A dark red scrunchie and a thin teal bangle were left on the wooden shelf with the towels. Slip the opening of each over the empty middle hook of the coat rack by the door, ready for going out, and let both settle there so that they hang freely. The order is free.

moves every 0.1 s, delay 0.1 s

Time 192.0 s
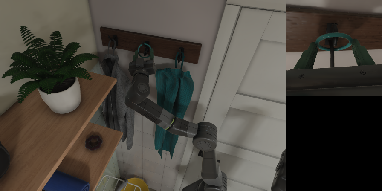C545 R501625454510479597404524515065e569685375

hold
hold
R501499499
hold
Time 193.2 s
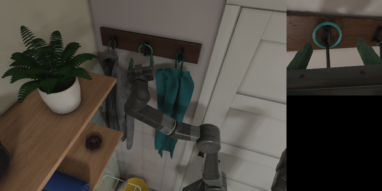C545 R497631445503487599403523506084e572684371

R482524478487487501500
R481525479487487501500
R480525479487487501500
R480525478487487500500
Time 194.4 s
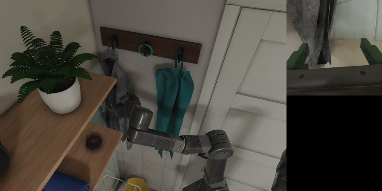C545 R468666410450542576420510441098e579682363

R479528469488487494500
R480527469488487493500
R481526470489488492500
R481527470490488492500
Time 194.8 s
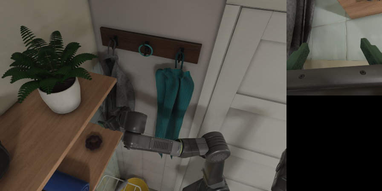C545 R458679396443559556433505426098e574683361

R482527471490488492500
R483526474491489492500
R484524479493491492500
R486522485495493494500
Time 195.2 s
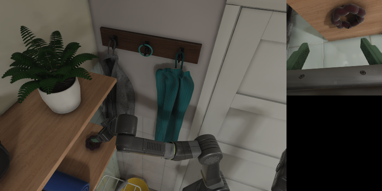C545 R450691383443573537447501415098e566686359

R490517492497496496500
R495512498
R498506500499499500500
hold
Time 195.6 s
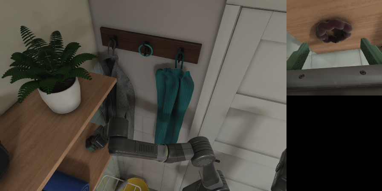C545 R444699379446579529453500412098e561688358

R502499501500500500500
hold
R500500501
R497506502
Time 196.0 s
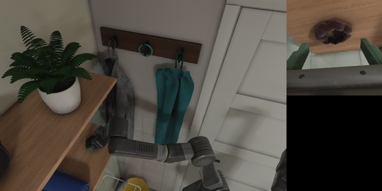C545 R444699379446579528454500411098e561688359

R494512504
R492515505
R492515506500500500493
R494514505
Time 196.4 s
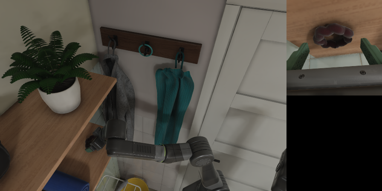C545 R441704380446579528454500411098e560689359

R495511504
R498505502
hold
hold
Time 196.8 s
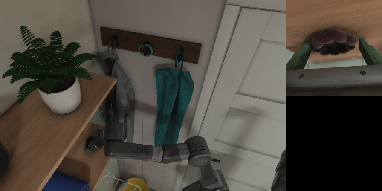C545 R438709382446579528454500411091e558689359

R502499500500499500477
hold
R501500501
hold
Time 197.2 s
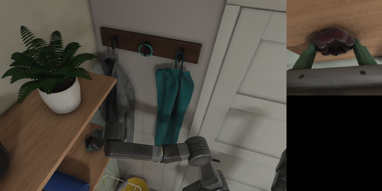C545 R438709382446579528454500411069e558689359

hold
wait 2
R503494499
R506488498
R511481496
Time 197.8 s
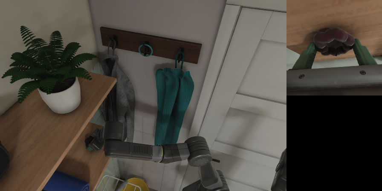C545 R439707381446579528455500411069e558689359

R515478494
R517481493
R516485493
R513489494
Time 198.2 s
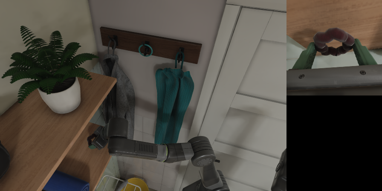C545 R445699379446579528455500411069e561688359

R509493496
R505497498
R503499500
hold
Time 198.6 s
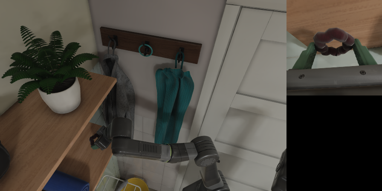C545 R448697377446579528454500411069e564687358

hold
R507493501501501501500
R514486504502503503500
R523479512504505506500
R530474521506508509500
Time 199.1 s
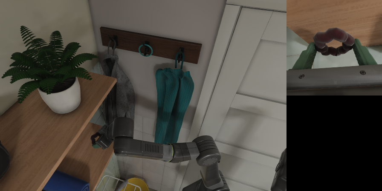C545 R450694378445578530453501412069e567686358

R533471528508510511500
R533470532509510511500
R533470534510511510500
R533470535511511510500
